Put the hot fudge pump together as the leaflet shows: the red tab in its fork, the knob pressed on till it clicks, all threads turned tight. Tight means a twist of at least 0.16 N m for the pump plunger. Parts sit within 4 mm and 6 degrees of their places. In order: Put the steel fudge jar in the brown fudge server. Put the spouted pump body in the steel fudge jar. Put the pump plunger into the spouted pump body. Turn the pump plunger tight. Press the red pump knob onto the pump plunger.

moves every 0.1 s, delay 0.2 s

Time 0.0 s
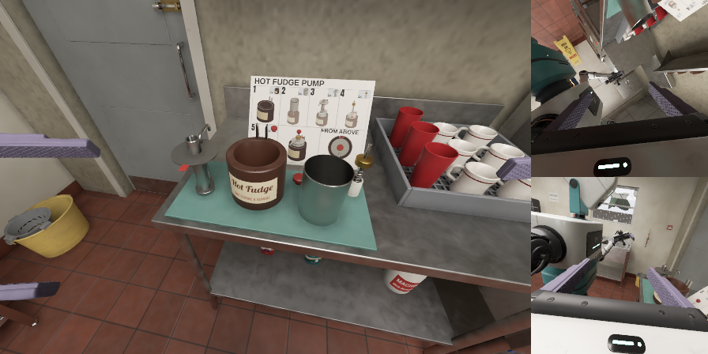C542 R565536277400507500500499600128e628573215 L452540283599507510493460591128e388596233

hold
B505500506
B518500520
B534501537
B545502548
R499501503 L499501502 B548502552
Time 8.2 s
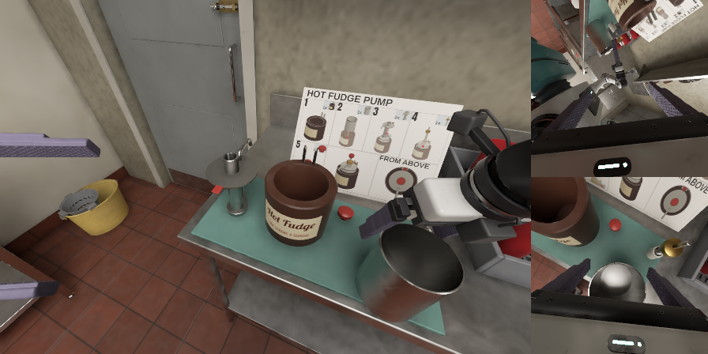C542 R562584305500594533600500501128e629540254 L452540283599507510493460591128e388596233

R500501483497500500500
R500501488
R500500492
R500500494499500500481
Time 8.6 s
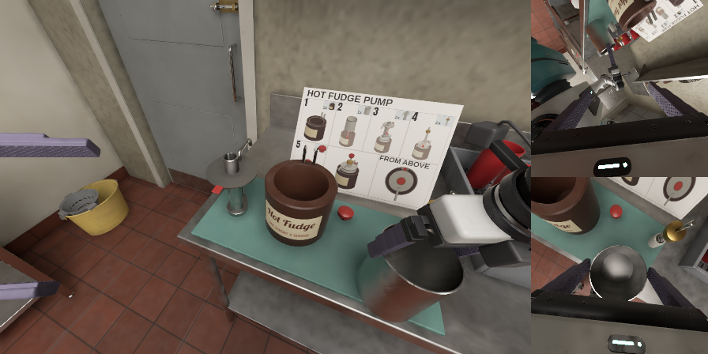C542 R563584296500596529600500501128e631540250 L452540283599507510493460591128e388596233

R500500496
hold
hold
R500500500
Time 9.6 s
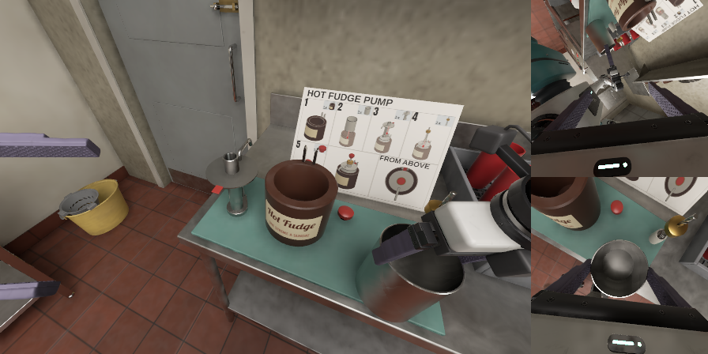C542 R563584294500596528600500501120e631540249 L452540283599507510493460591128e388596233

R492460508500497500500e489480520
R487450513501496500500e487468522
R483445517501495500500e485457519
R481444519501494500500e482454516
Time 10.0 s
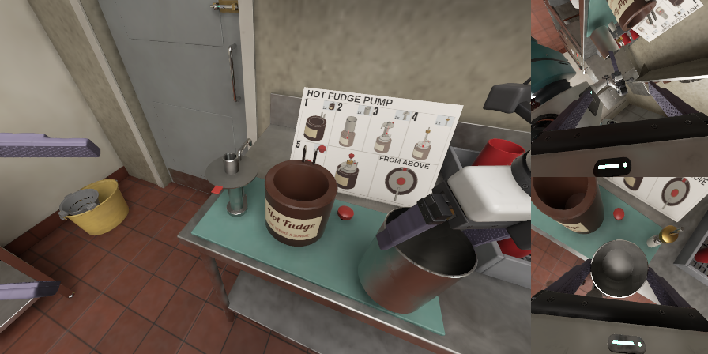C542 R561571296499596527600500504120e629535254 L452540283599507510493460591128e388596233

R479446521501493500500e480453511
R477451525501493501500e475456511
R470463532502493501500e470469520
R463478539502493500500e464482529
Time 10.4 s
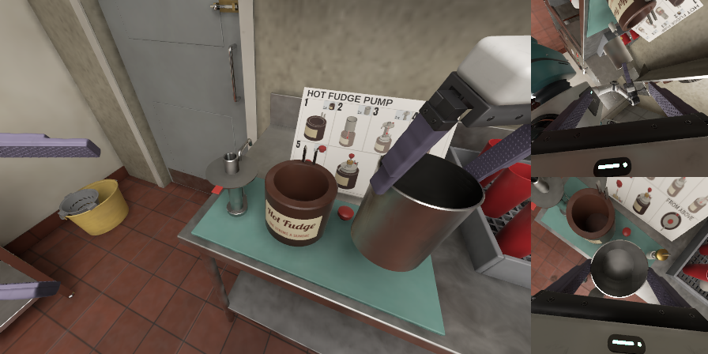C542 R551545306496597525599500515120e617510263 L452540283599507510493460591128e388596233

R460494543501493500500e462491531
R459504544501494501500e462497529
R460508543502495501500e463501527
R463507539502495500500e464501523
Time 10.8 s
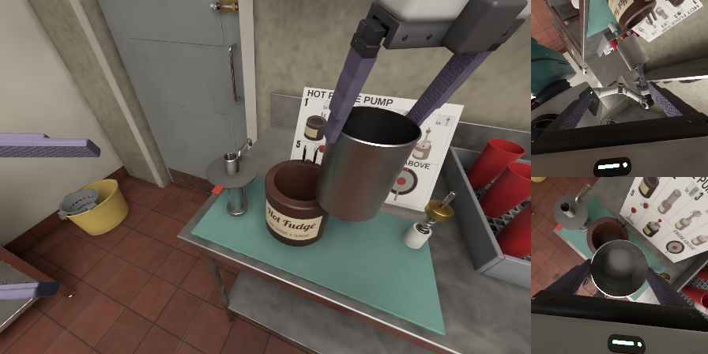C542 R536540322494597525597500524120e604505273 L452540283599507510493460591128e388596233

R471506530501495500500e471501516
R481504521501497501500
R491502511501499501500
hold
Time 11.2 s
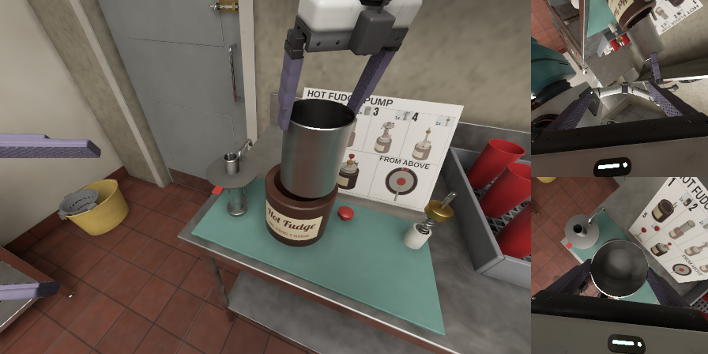C542 R521543337492596526595500531120e588505283 L452540283599507510493460591128e389596233

hold
hold
R500508499
R499519499
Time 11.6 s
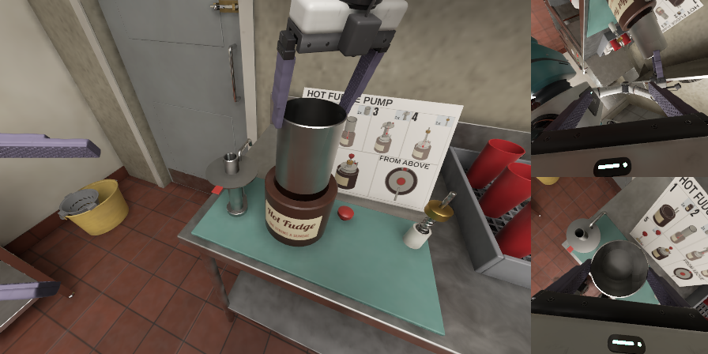C542 R520543339491596526595500532120e586505285 L452540283599507510493460591128e388596233

R500527500499500500500
R500531500
R500537499
R500542499
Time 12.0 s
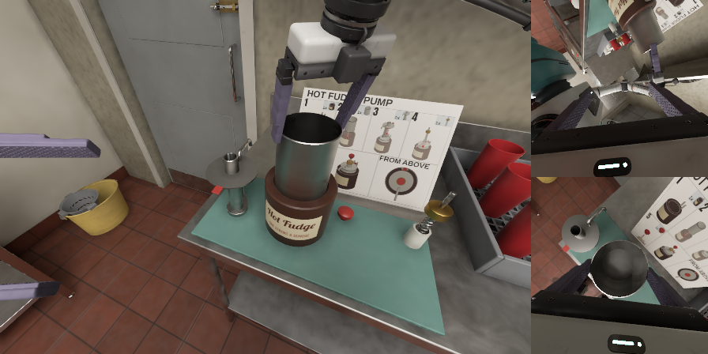C542 R519553339491596526595501531120e587509285 L452540283599507510493460591128e388596233

R500542499
R500537499
R500527500
R500518500
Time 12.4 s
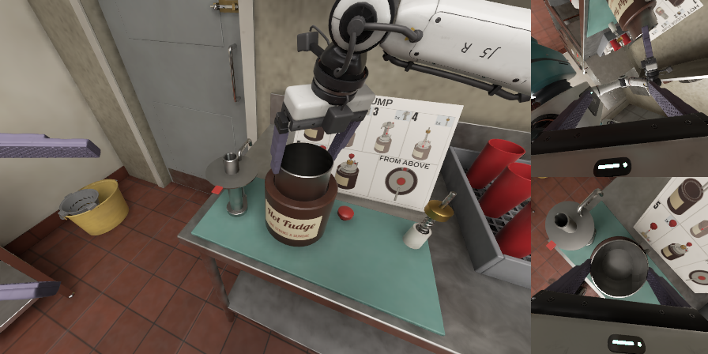C542 R519571339491596526595500531120e591518287 L452540283599507510493460591128e388596233

R500510499
R500506499500500500510
R500503499
R500501500
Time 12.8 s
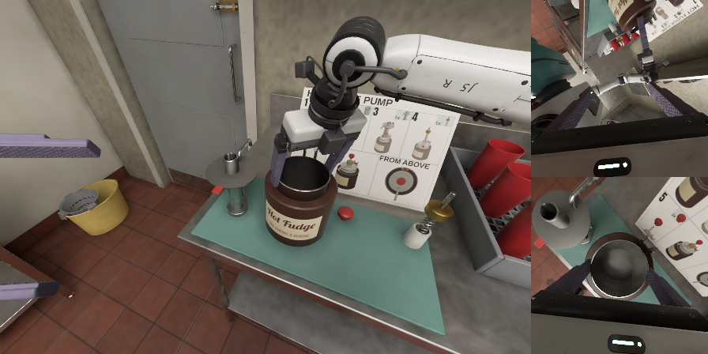C542 R519579339491596526595500531120e592522288 L452540283599507510493460591128e388596233

hold
hold
hold
hold
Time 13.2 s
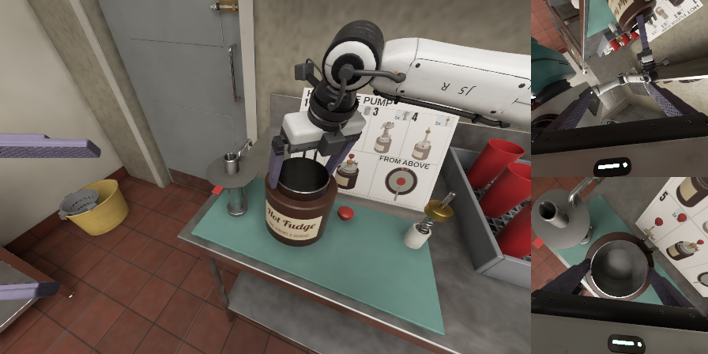C542 R519580339491596526595501532128e592523288 L452540283599507510493460591128e388596233

hold
R501490497 L506505509494501501460
R504478493500500500460 L512511519487503502460
R512474491500500499460 L518515529480503504460
R522477489500499498460 L523518537476502507500
R530486489501499497500 L524518539476499511460
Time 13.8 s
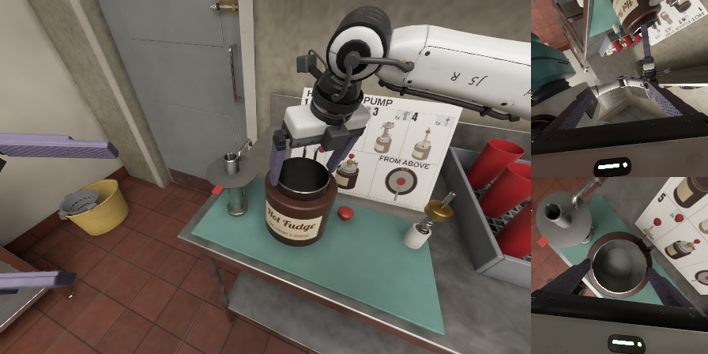C542 R520575337491596526595501532128e593521287 L455542287599509507496469595128e386594235

R536495490501500497460 L522516537477496513476
R538500491501500497467 L519513535479493514500
R538501491501499496500e525500480 L515511533482491516500e494464536
R537501491500499496500 L512509531484489518500e509481543
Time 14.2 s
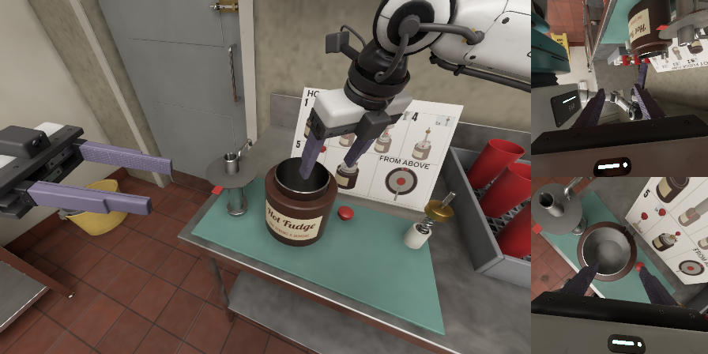C542 R533568333494596527595496532088e602518281 L465550303597525500499505600066e375577248

R538500491500500497500 L512507531484487519500e521492549
R543501490501500496500 L513507532484484521500e527486553
R548501489502500495500 L512507533484482524500e529473553
R551501488501499495500 L510507533485479526500e532466550
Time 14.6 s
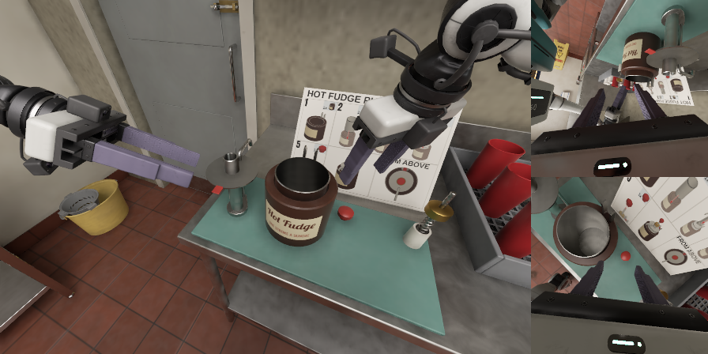C542 R552568328499596529594490533070e617520268 L472555319584553504476531592066e381565273

R554501487501499495500 L509507533486477528500e539461548
R553501487501500495500 L508508532487475529500e539451541
R549500488501500495500 L506509530488474529500e536441531
R539500490501499496500 L504511528488474528500e540438523
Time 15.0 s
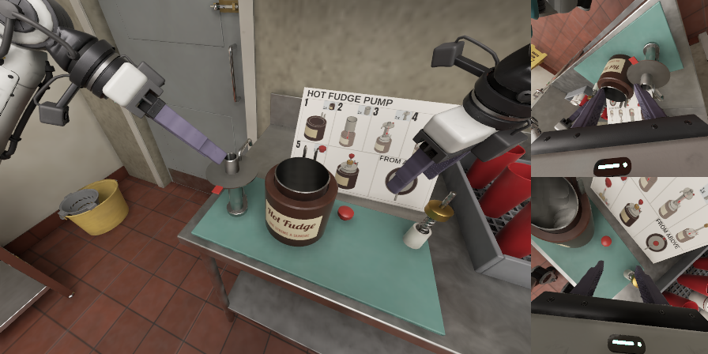C542 R572569324505595532593484534070e626523256 L476558332559580509442534574066e393553290

R528500493501500497500 L503512526488475526500e546443517
R516500497 L502511522491480522500e546455511
L501508515494485516500e538468506
L500504508497491509500e523483502
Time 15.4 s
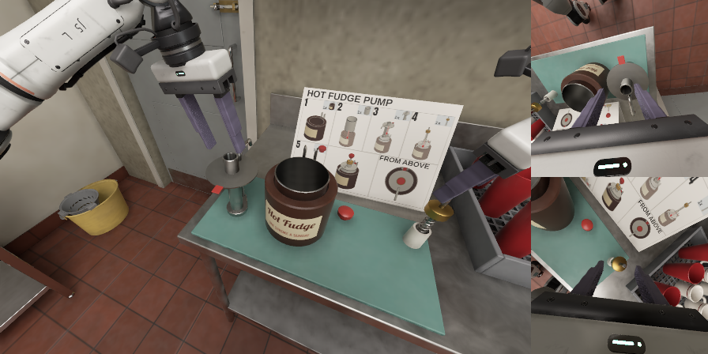C542 R590569319510594534591478534070e632527244 L478563344516599505409513539066e411527301

hold
hold
L500500500
L500501500
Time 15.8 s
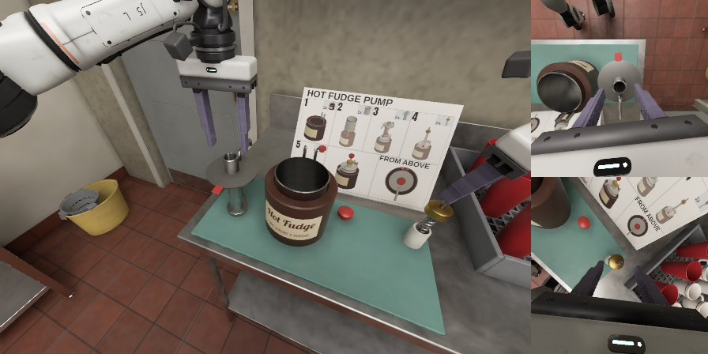C542 R591569319511594533591477534070e632527243 L478565348500600499403500524066e423518303

L500509500e498499500
L500519500e495500499
L500523500e494506500
L500524500e495509501
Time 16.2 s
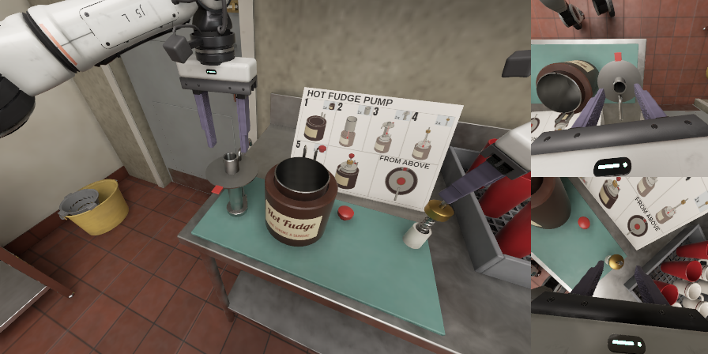C542 R591569319511594534591477534070e632527243 L478566348500600500403500524066e422518303

L500523500
L500519500500500500460
L500512500500500500460
L501505500500500500460
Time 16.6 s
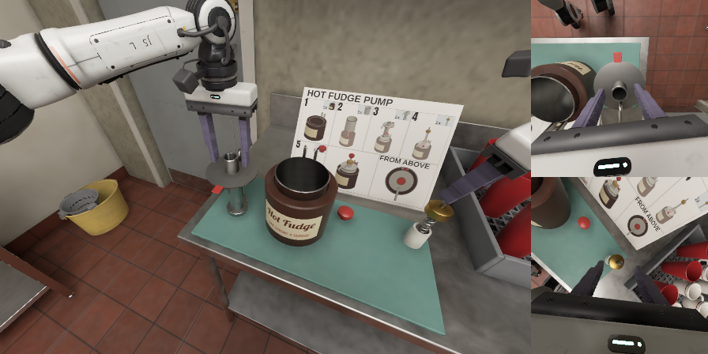C542 R591569319511594533591477534070e632527243 L478577348500600500403500524066e420521303

hold
L500500500
L500500500500500500460
L500500500500500500490
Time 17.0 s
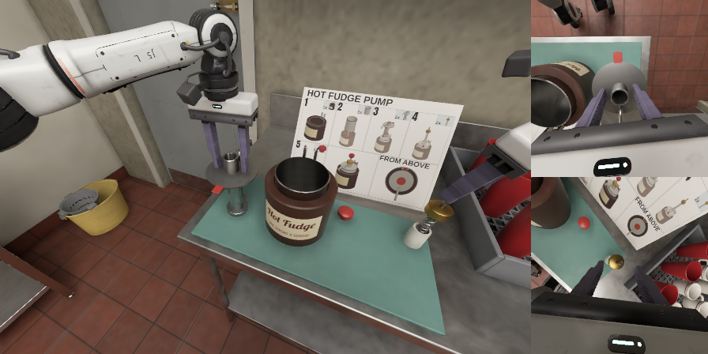C542 R591569319511594533591477534070e632527243 L478580348500600500403500524047e419523303

L500500500500500500490
L500500500500500500490
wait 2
L500487500
L500472500500503500500
L502457500502513499500
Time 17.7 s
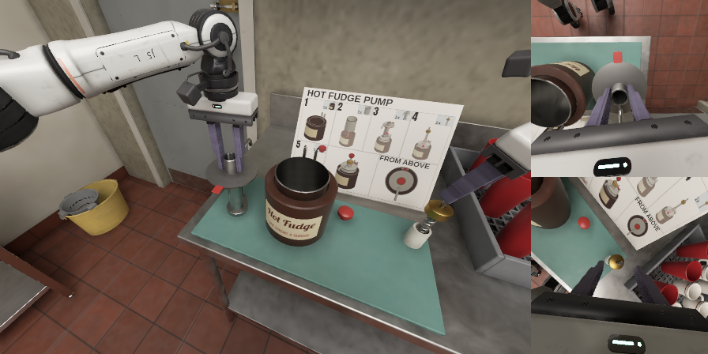C542 R591569319511594533591477534070e632527243 L478580348500600499403500524035e419523303

L503451499502524499500
R500500499 L503454499502532499500e508475494
L504462500503536499500e507476494
L504466500503538500500e506476491
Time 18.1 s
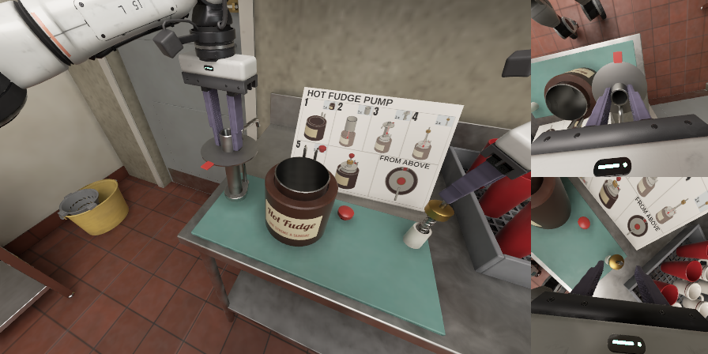C542 R591569319511594533591477534070e632527243 L479561348501600500413501549035e422516302

L505466499503539500500e508478492
L506467499503538500500e509479491
L507470498503538500500e510481492
L509473497504538501500e510484493
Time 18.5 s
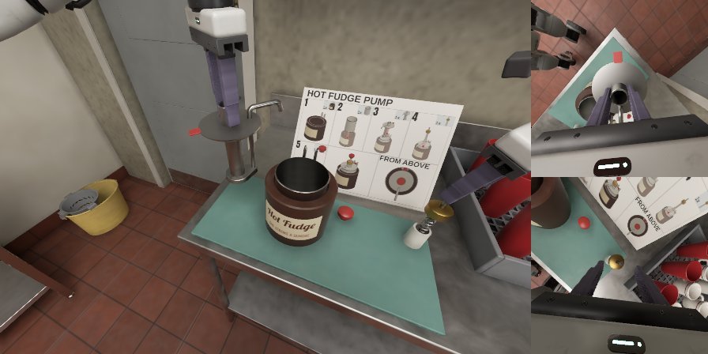C542 R591569319511594533591477534070e632527243 L481545348503600504462498592035e427503298

L513476496504539501500e511485492
L516479495503539501500e514489494
L518482494504538501500e514493497
L521486493504538501500e513495498
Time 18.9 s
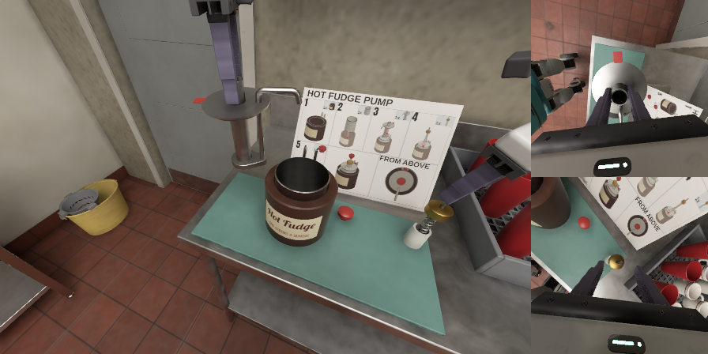C542 R591569319511594533591477534070e632527243 L487534346505600506521493598035e433497296

L523490491504538502500e515497499
L527493490504538502500e516498499
L529496490504538502500e517499499
L531497490504538502500e518500499
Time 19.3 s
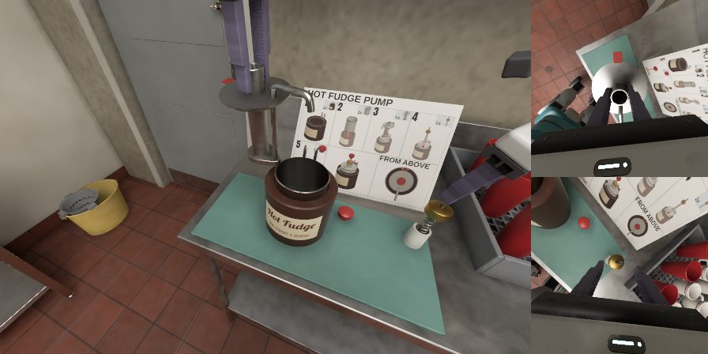C542 R591569319511594533591477534070e632527243 L496530343506599509566489574035e437496295

L531499489505538503500e519501499
L531502489505538503500e520502499
L529507491503537503500e520504499
L522521497500530504500
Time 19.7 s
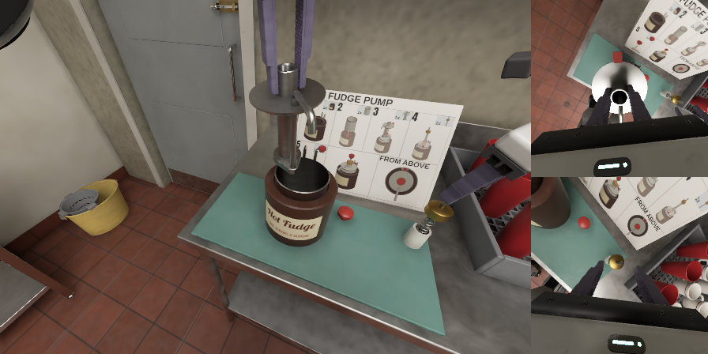C542 R591569319511594533591477534070e632527243 L509530338508599512597490523035e446496295

L514535502499522505500
L508542504497516504500
L505542504496512504500
L502540503496508504500
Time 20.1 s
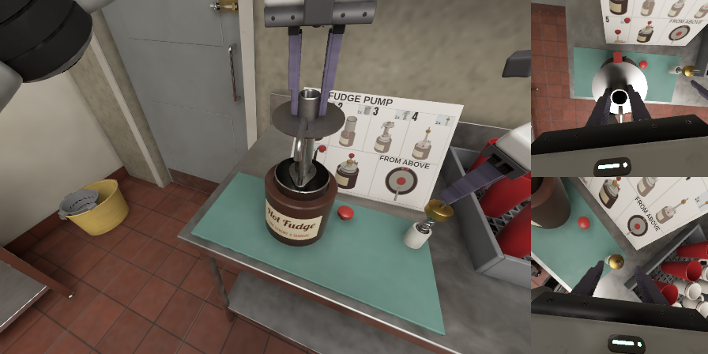C542 R591569319511594533591477534070e632527243 L518542338506599509598496481035e453500296

L502537501496504503500
L501531499497502502500
L500524498498500502500
L500512499
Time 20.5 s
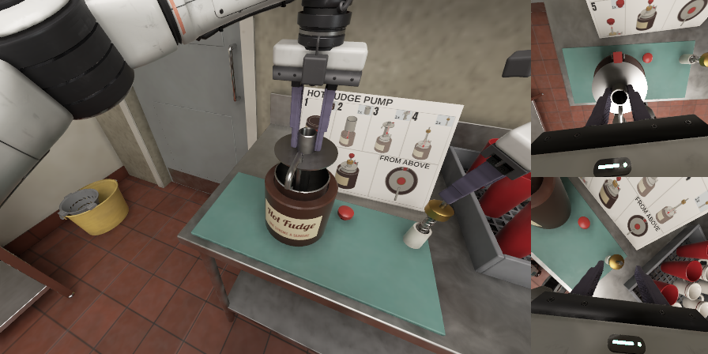C542 R591569319511594533591477534070e632527243 L520560339501600502596499471035e456510300

L500503499499500500500
hold
hold
hold
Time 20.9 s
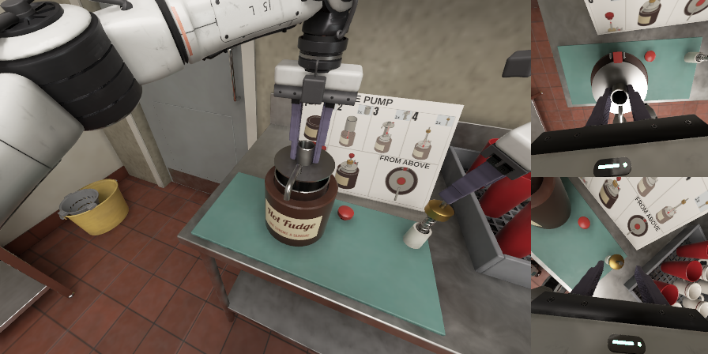C542 R591569319511594533591477534070e632527243 L520565339500600500596500471035e456513302

hold
L500497499
hold
hold
hold
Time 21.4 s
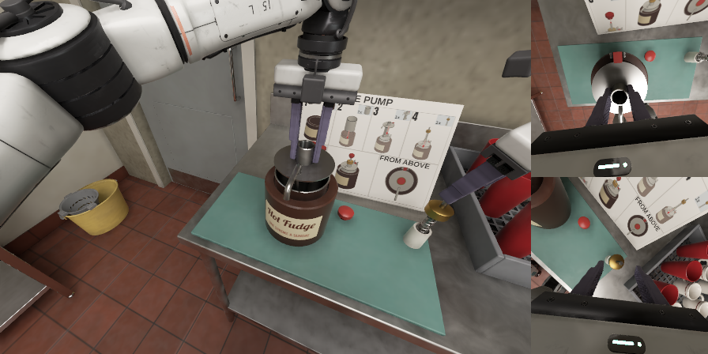C542 R591569319511594533591477534070e632527243 L519565339500600500596500471035e456513302

L500504500499500501500
L500509500
L500511500
L500510500
L500510499499500500500
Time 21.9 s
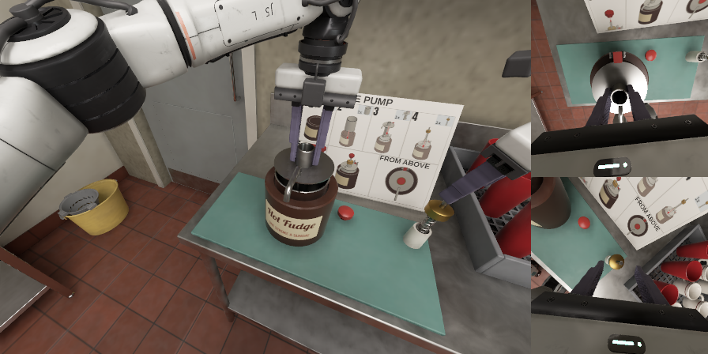C542 R591569319511594533591477534070e632527243 L520567338500600499596500471035e456515302

L500509499
L500505500
hold
hold
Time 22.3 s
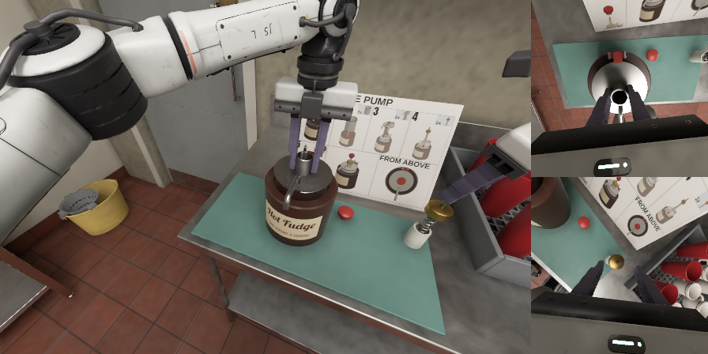C542 R591569319511594533591477534070e632527243 L520572338500600499596500471035e455517303

L499500499500500500531
hold
hold
L500500500
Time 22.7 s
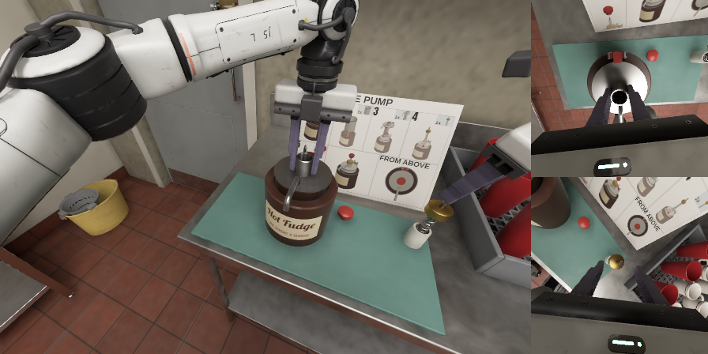C542 R591569319511594533591477534070e632527243 L520573339500600500596500471035e455517303

hold
hold
L500493500
L500481500
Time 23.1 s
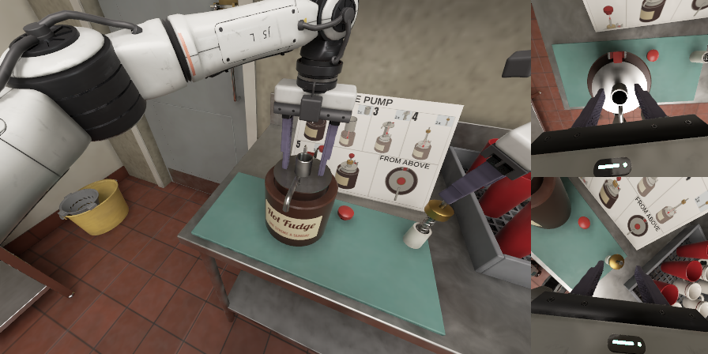C542 R591569319511594533591477534070e632527243 L520573339500600499596500471066e455517303

L496469500501499500500
L489463499502497500500
L475467499504495499500
L460480497507494497500
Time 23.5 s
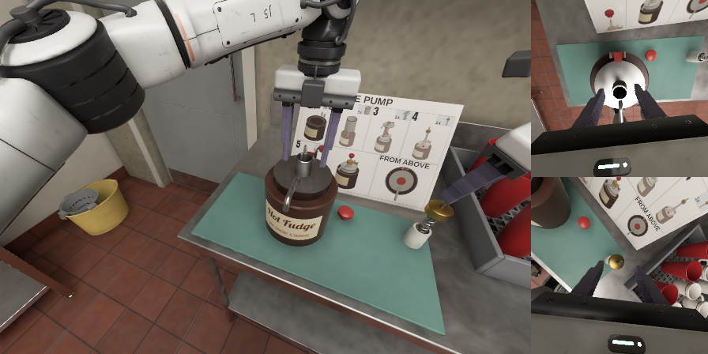C542 R591569319511594533591477534070e632527243 L519565339500600500596500471066e456514302

R500504502496497500500 L449492497508493497500e431492499
R500513504489492501500 L442499496508492497500
R502522506482487503500 L440503495507491496500
R503528507478484504500 L439505495507491496500
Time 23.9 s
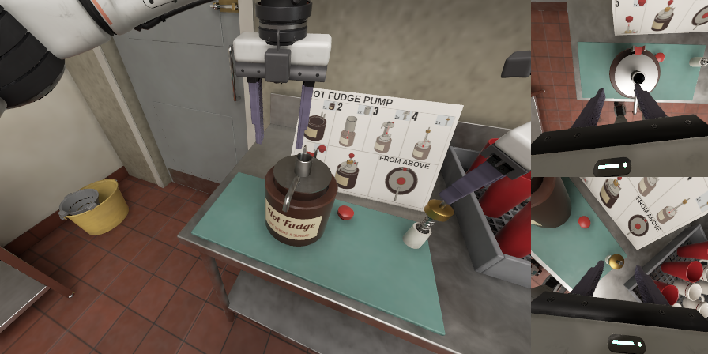C542 R592570320510594531591478536070e632527244 L503555338503599510598499480066e435508301

R502529506481486504500 L439506496508492496500
R501527503489492502500 L439506496508492496500
R501524500496497501500 L441505494507492496500e443516466
R500521500500499500500 L444504494506492496500e449516462
